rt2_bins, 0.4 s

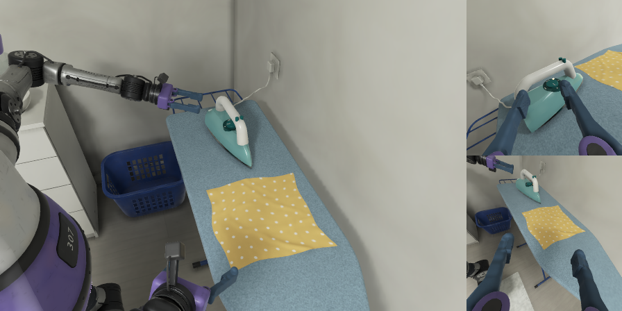R 429 -189 1094, 51 68 -52, 77 -64 -8, 100. L 559 415 1031, 91 -35 -22, -36 -93 0, 54. Camera 383 -503 1667, 23 69 -69, 95 -31 0

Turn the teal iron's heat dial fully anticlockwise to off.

0 128 128 128 128 128 128 0 138 126 107 128 128 110 116
